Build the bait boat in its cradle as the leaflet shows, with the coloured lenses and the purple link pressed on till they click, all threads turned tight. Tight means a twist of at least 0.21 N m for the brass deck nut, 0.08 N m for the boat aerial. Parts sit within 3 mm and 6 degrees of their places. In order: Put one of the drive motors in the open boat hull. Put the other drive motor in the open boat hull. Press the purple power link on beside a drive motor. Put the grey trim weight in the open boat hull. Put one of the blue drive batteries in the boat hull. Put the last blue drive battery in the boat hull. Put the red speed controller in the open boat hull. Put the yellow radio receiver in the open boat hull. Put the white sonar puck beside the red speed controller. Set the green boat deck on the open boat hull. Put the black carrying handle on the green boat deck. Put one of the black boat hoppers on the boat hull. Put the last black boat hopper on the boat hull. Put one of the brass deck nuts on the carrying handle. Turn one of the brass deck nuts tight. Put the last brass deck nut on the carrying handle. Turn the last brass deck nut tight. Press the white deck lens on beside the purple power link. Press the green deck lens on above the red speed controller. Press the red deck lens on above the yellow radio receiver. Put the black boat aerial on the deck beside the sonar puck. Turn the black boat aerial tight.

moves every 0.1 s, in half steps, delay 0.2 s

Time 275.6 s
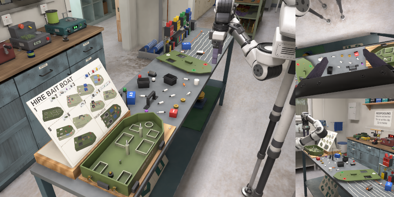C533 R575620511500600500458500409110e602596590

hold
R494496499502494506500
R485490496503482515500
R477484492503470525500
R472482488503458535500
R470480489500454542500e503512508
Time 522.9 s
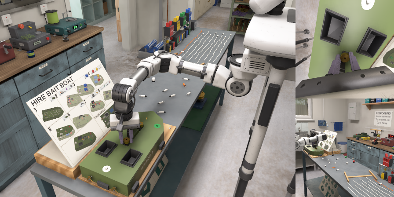C533 R473677437500600499400500496027e512626518

R495500504500618500500
R495500504500610500510e502492503
R495500504501572502505
R497500502501522502500
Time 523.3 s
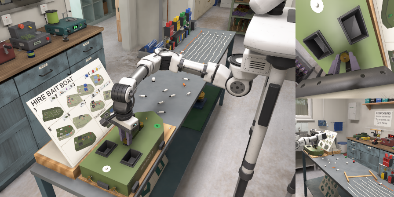C533 R473677437500600499432501573027e513623518

R497500500500458500500
R499500498500406500500
R502500499500384500500
R503500498500380500500
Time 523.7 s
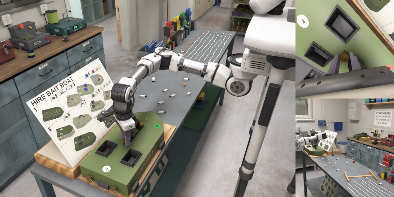C533 R472677437500600499447501585032e513623518

R504500499500382500500
R504502499498390501493
R503500500498428501500
R500500500500480500497
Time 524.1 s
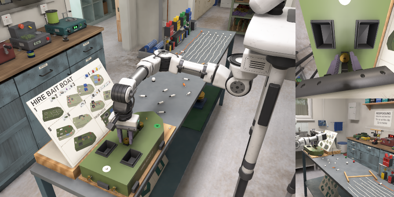C533 R473677437500600499401500514032e512626518

R498500501502544499500
R497500500500592500500e499494496
R496500501500614500500
R494500502500618500500
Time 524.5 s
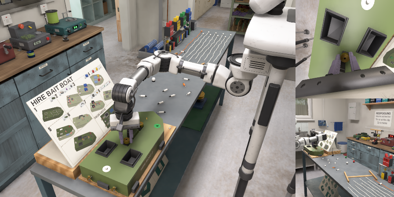C533 R473677437500600499400500496026e512626518

R495500504500620500500
R495500504500612500506
R495500504500572500500
R497500502501520502500
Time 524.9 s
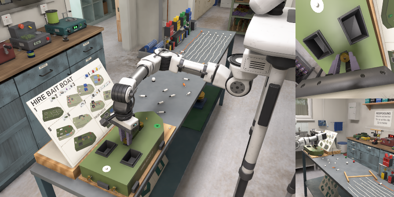C533 R473677437500600499432501573026e513624518

R497500500501458502500
R499500498500408500500
R499500498500384500500
R500500500500378500500e496520498
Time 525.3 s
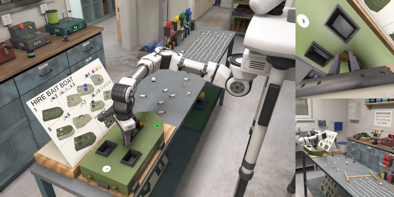C533 R473677437500600499447501585026e513623518

R502500499498378501500
R504502499498388501492
R503500500500428500500
R500500500500480500500
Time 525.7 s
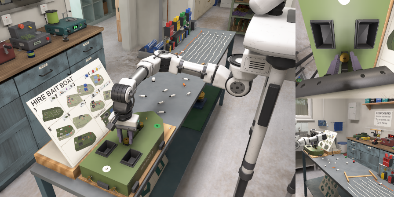C533 R473677437500600499401500514032e512626518

R499500498500542500500
R497500500500592500500
R496500501500616500497
R494500502500620500500
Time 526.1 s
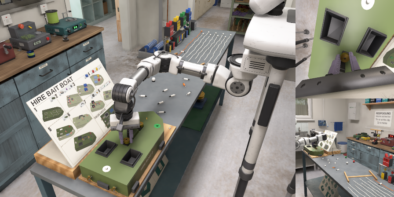C533 R473677437500600499400500496027e512627518

R495500504500618500500
R495500504500610500500
R495500504500570500500
R497500502500526500500e499500498
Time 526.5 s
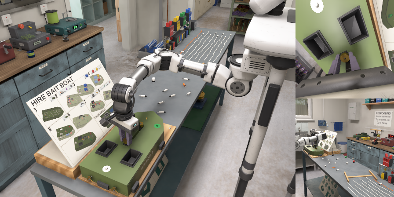C533 R473677437500600499432501573026e513623518

hold
hold
R500500500500500500500
hold
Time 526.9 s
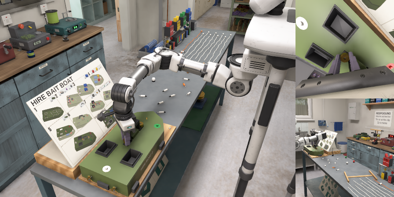C533 R472677437500600499458501591026e513623518

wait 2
R498500501500500500506
R498500501501494502500
R498500501501454502500
R500500500500408500500
R503500498500386500500
R503500498500380500500
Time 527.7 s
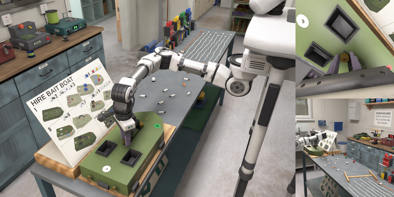C533 R472677438500600499446500584032e513623518

R503500498500380500500
R502500499500390500492
R502500499500430500500
R500500500500480500500
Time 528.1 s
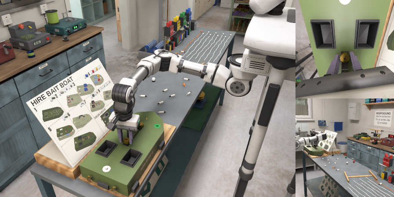C533 R473677437500600499401500513032e512625518

R498500501500542500500
R497500500500592500500
R496500501500614500497e501496502
R497500502500618500500
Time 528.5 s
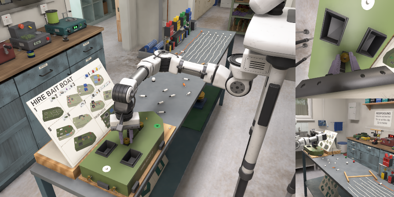C533 R473677437500600499400500496027e512626518

R497500502500620500500
R497500502500612500506
R497500502500572500500
R497500502500520500500
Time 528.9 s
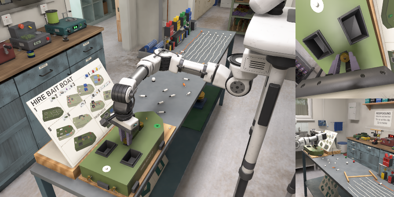C533 R473677437500600499432500573026e512624518

R500500500500458500500
R503500498500408500500
R503500498500384500500
R503500498500380500500
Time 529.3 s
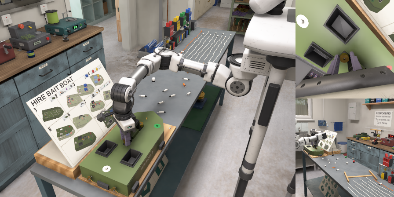C533 R472677438500600499446501584032e513623518

R503500498500382500500
R502500499500390500492
R503500500500428500500
R500500500500480500500
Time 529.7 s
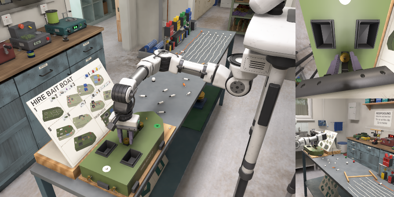C533 R473677437500600499401500514032e512626518

R498500501500544500500
R497500500500592500500
R496500501500614500500e502496503
R497500502500618500500
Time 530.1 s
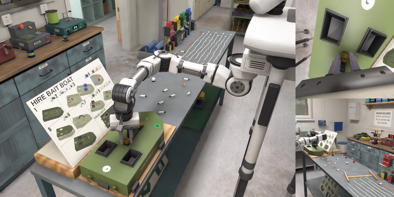C533 R473677437500600499400500496026e512626518

R497500502500620500500
R497500502500612500506
R497500502500572500500
R497500502500520500500
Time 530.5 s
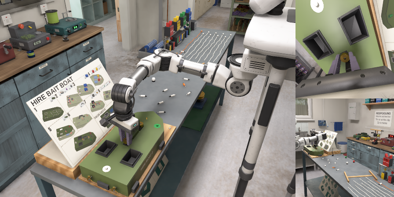C533 R473677437500600499432501573026e512624518

R498500501501458502500
R502500499500408500500
R503500498500384500500
R503500498500380500500
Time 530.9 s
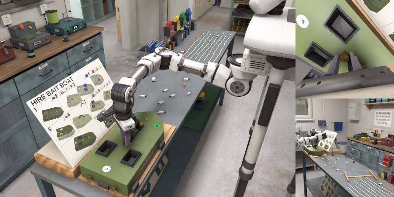C533 R472677438500600499453501589032e513623518

R503500498500380500500
R502500499500390500492
R502500499500430500500
R502500499500480500500
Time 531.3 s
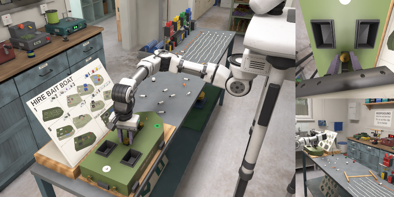C533 R473677437500600499401500513032e512626518

R500500500500542500500
R498500501500592500500
R497500502500614500500e502494503
R497500502500618500500
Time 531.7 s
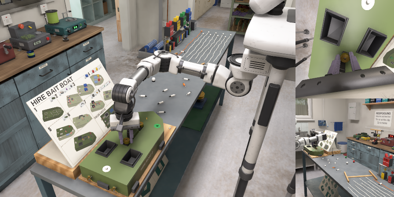C533 R473677437500600499400500496026e512626518

R497500502500620500500
R498500504500612500506
R498500504500572500500
R500500503500520500500
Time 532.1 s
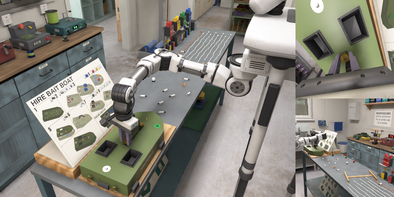C533 R472677437500600499432501573026e512624518

R498500501500456500500
R500500500500406500500
R503500498500386500500
R505500496500382500500
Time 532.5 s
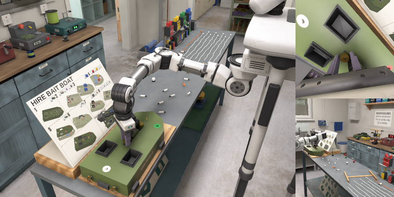C533 R472677438500600499446501584032e513623518

R503500498500380500500
R502500499500388500500
R502500499500430500500
hold
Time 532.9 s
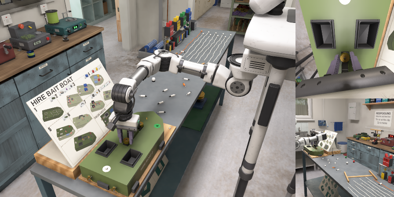C533 R473677437500600499401500513032e512626518

hold
R500500500500500500500
hold
R500500500500500500492
hold
R500500500500506500500
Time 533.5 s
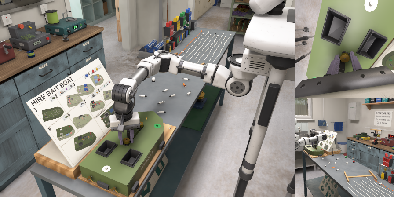C533 R473677437500600499402500482032e512626518

R498500501500546500500e500500500
R497500502500592500500
R497500502500614500497
R497500502500618500500
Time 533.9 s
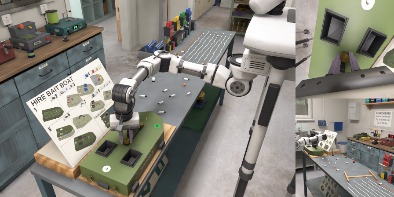C533 R473677437500600499400500496026e512626518

R497500502500620500500
R498500504500612500506
R498500504502572499500
R498500501502520499500
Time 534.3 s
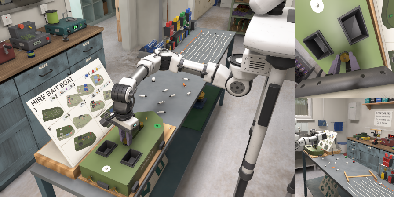C533 R473677437500600499432501573026e513623518

R498500501501456502500
R502500499500406500500e496516498
R503500498500386500500
R503500498500382500500
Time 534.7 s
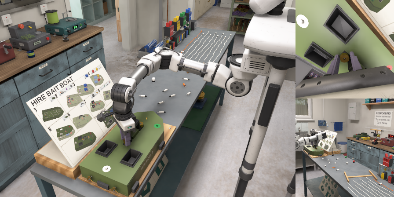C533 R472677438500600499446500584032e513622518

R503500498500380500500
R502500499500388500492
R502502499500430500500
R500500500500480500500
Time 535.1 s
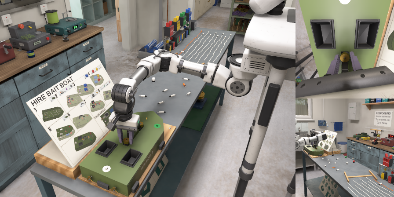C533 R473677437500600499401500513032e512626518

R500500500500542500500
R497500500500592500500e501498502
R497500502500616500500
R497500502500620500497
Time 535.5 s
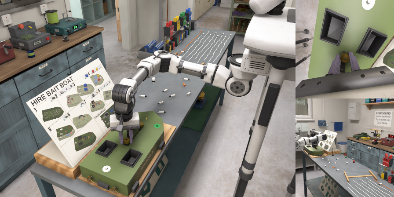C533 R473678437500600499400500496027e512626518

R497500502500620500500
R497500502500610500506
R497500502500570500500
R497500502500520500500
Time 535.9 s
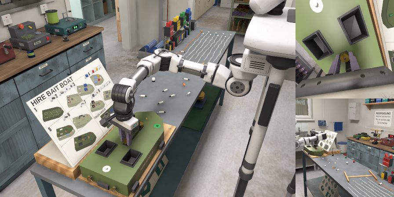C533 R473678437500600499432501574026e512624518

R498500501500458500500
R500500500500408500500
R502500496500384500500
R503500498500380500500
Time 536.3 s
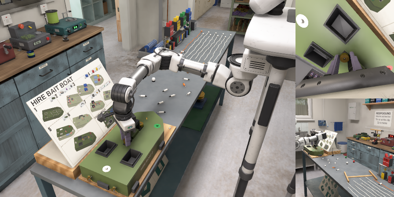C533 R472678438500600499446501584032e513623518

R503500498500382500500
R504500499500390500492
R503500500500428500500
R500500500500480500500
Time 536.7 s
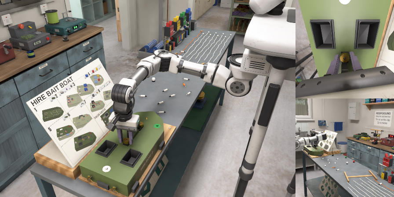C533 R473678437500600499401500514032e512626518

R497500500500544500500e500502500
R497500500500592500500
R496500501500614500500
R497500502500618500500
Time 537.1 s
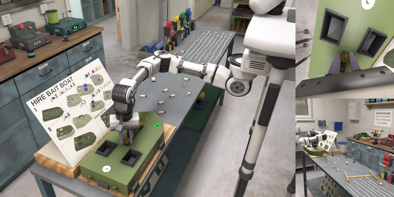C533 R473678437500600500400500496026e512627518

R497500502500620500500
R497500502500612500506
R497500502501572502500
R497500502501520502500
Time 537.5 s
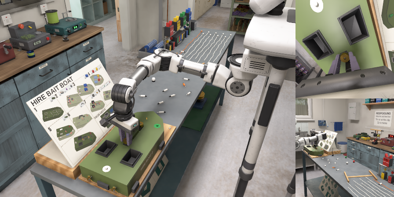C533 R473678437500600499432501573026e512624518

R500500500500456500500
R503500498500408500500
R503500498500386500500
R503500498500382500500e496520498
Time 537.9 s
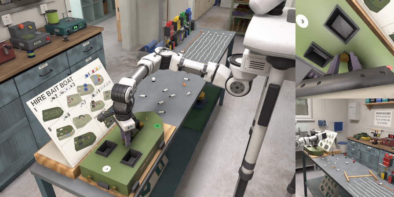C533 R472678438500600499446500584032e513623518

R502500499500380500500
R502500499500388500492
R503500500500428500500
R502500499500480500500
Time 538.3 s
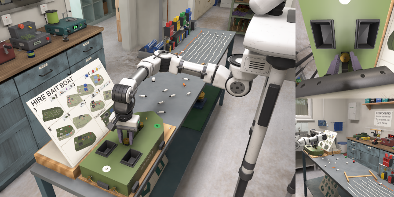C533 R473678437500600499401500514032e512627518

R498500501500544500500
R497500500500592500500
R497500500500614500500
R497500502500618500500
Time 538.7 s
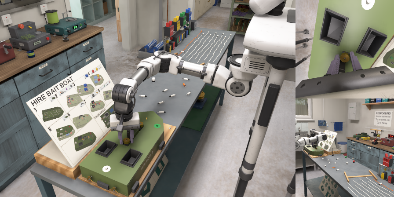C533 R473678437500600499400500496032e512627518

R497500502500618500500
R498500504500612500500
R498500504500570500500
R500500503500526500500
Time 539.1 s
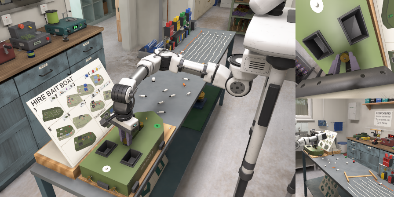C533 R473678437500600499432500573026e513624518

hold
hold
R498500501500500500506
R498500501500494500500e498508501
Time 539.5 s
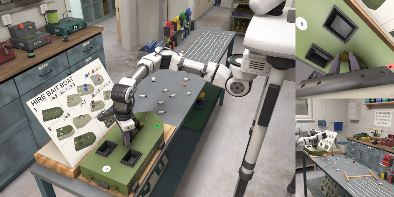C533 R472678437500600499458501591026e513622518

R500500500500452500500e496514498
R502500499500406500500
R503500498500386500500
R503500498500382500500
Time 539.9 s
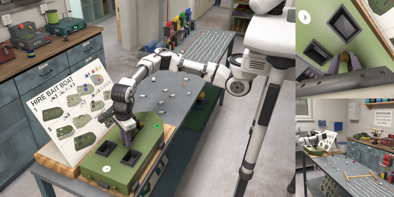C533 R472678438500600499438501579032e513624518

R502500499500380500500
R503500500500388500492
R503500500500428500500
R500500500500480500500
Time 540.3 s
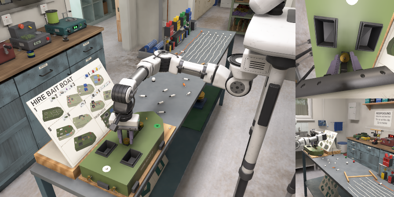C533 R473678437500600499400500503032e512626518

R497500500500544500500
R497500500500592500500
R497500500500614500500e501496502
R496500501500620500500
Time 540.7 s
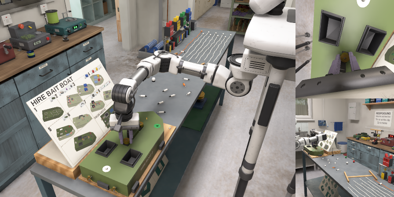C533 R473678437500600499400500505026e512626518

R497500502500620500500
R497500502500612500506
R497500502500572500500
R498500501501520502500
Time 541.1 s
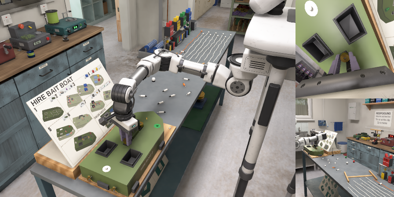C533 R473678437500600499440501580026e512625518

R497500500501456502500
R499500498500406500500
R503500498500386500500
R503500498500382500500
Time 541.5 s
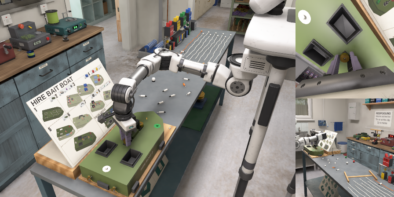C533 R472678437500600499438500579032e512624518

R503500498500380500500
R503500500500388500492
R503500500500430500500
R500500500500480500500
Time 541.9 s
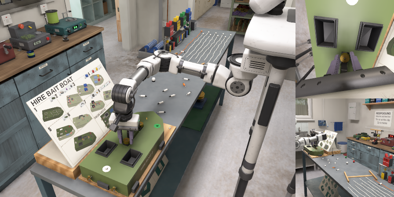C533 R473678437500600499401500513032e512626518

R500500500500542500500
R497500500500592500500e501500502
R496500501500616500500
R496500501500620500500
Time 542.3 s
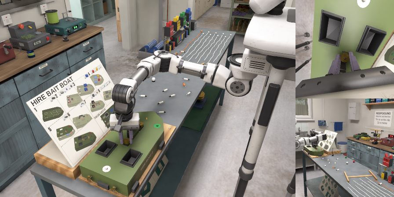C533 R473678437500600500400500505026e512626518

R497500502500620500500
R497500502500610500506
R497500502500570500500
R498500501500520500500
